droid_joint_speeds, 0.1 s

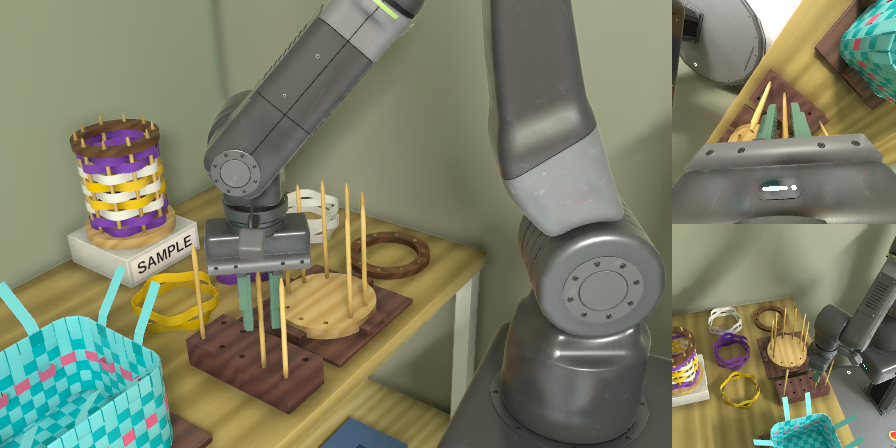R joints -25 24 114 1 40 79, 395 85 111, 3 2 -100, 82 57 3, 20. Torso joints 462. Camera -23 680 613, 41 -78 -47, -89 -45 -4

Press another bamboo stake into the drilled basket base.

[0.00, 0.00, 0.00, 0.00, 0.00, 0.00, 1.00, 0.000]
